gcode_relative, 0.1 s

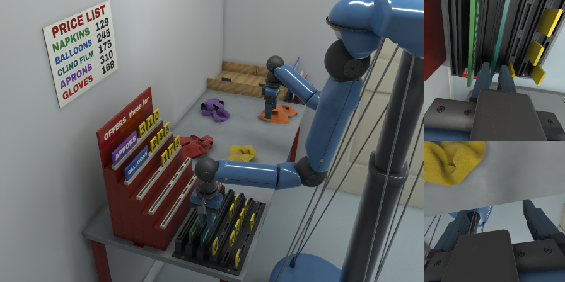R 371 -342 212, 0 0 -100, 0 -100 0, 94. L 422 340 121, 0 0 -100, -100 0 0, 18. Base. Camera 66 1286 1097, 28 -79 -54, -94 -34 1

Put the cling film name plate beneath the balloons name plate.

T2 G91 G1 X-0.6 Y0.0 Z-0.9
